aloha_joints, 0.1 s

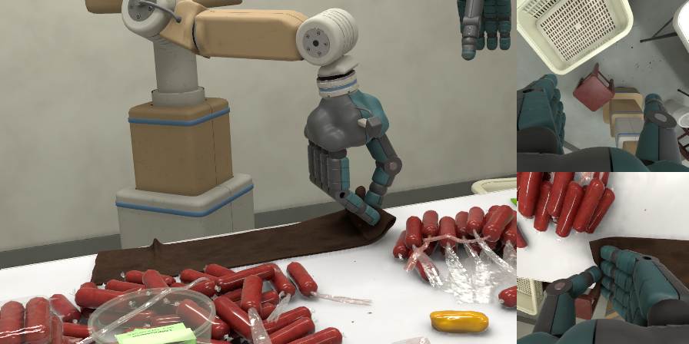R joints 30 24 57 -148 81 -49, 600 -367 812, 14 14 -98, -71 -68 -20, 0, tips 0 -16 179, 43 7 183, 14 7 183, -14 7 183, -43 6 183. L joints 50 14 60 16 -109 98, 654 241 994, 0 0 -100, 0 -100 0, 156, tips 0 97 180, 43 -93 183, 14 -93 183, -14 -93 183, -43 -93 183. Torso joints 634. Camera 965 -1367 1157, -46 84 -27, 88 47 -5
[0.880, 0.239, 1.056, 0.274, -1.901, 1.714, 1.00, 0.000, 0.097, 0.180, 0.043, -0.093, 0.183, 0.014, -0.093, 0.183, -0.014, -0.093, 0.183, -0.043, -0.093, 0.183, 0.520, 0.419, 1.000, -2.583, 1.408, -0.859, 0.00, 0.000, -0.016, 0.179, 0.043, 0.007, 0.183, 0.014, 0.007, 0.183, -0.014, 0.007, 0.183, -0.043, 0.006, 0.183, 0.634]

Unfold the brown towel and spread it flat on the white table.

[0.881, 0.239, 1.056, 0.274, -1.902, 1.714, 1.00, 0.000, 0.097, 0.180, 0.043, -0.093, 0.183, 0.014, -0.093, 0.183, -0.014, -0.093, 0.183, -0.043, -0.093, 0.183, 0.541, 0.398, 0.940, -2.587, 1.347, -0.874, 0.00, 0.000, 0.005, 0.169, 0.043, -0.002, 0.179, 0.014, -0.002, 0.179, -0.014, -0.002, 0.179, -0.043, -0.002, 0.179, 0.634]
